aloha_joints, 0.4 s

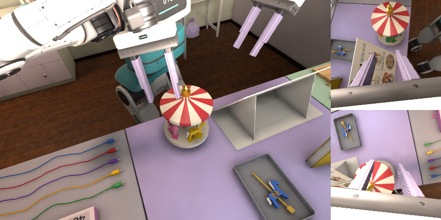R joints 121 66 -89 128 -79 101 112, 382 -277 304, 29 -7 -96, -74 -65 -18, 60. L joints 86 30 -59 93 -72 93 -35, 442 26 311, -11 -53 -84, -98 21 0, 52. Torso joints 329. Base. Camera 643 -498 629, -51 43 -75, 72 69 -9
[1.497, 0.531, -1.030, 1.622, -1.249, 1.619, -0.616, 0.41, 2.104, 1.149, -1.554, 2.237, -1.375, 1.754, 1.954, 0.47, 0.329, 0.000, 0.000, 0.000]

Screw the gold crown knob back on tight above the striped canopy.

[1.498, 0.530, -1.031, 1.622, -1.249, 1.619, -0.615, 0.41, 2.128, 1.313, -1.533, 2.293, -1.483, 1.757, 1.825, 0.47, 0.329, 0.000, 0.000, 0.000]
